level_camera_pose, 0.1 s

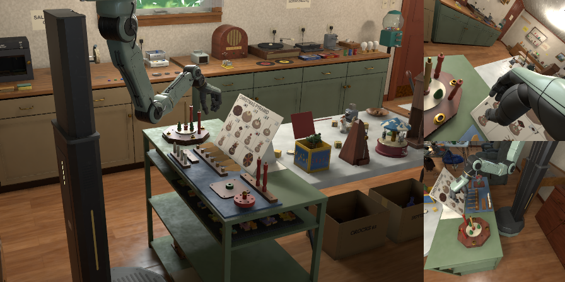R -1 770 2298, 7 100 4, 70 -8 71, 31, tips 19 31 149, 31 81 150, 8 81 150, -13 49 79. Base. Camera 1772, 0 38 92, 100 -1 0
R500693825507600504570492571031t500500500i500500500m500500500r500500500 B500500500

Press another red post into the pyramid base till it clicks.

R507691814506600504570493571030
